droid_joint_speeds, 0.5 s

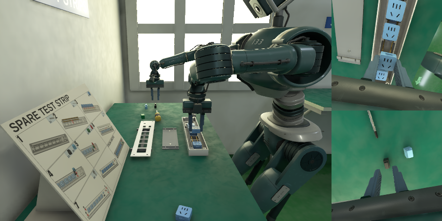R joints 87 57 -103 64 -84 76 -86, 525 -467 65, 0 0 -100, 100 4 0, 26. L joints 90 26 -107 119 -98 76 3, 333 56 67, 0 1 -100, -100 2 0, 33. Torso joints 383. Base. Camera 453 887 402, 0 -96 -30, -100 0 0

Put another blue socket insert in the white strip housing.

[0.00, 0.00, 0.00, -0.01, 0.00, 0.00, -0.01, 0.77, -0.06, -0.09, -0.02, -0.08, -0.06, -0.02, 0.06, 1.00, 0.000, 0.000, 0.000, 0.000]
